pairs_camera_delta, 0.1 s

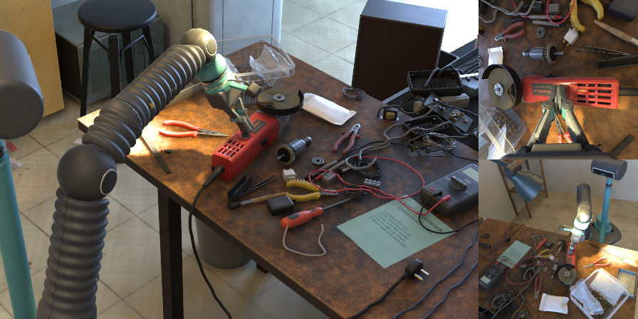R 14 -76 1792, 43 67 60, -50 73 -46, 0. Camera 1095, 2 -80 -59

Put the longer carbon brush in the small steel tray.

position x=-8 y=-9 z=-5 rotation rx=-0.5 ry=-1.0 rz=+0.5 grip=+15
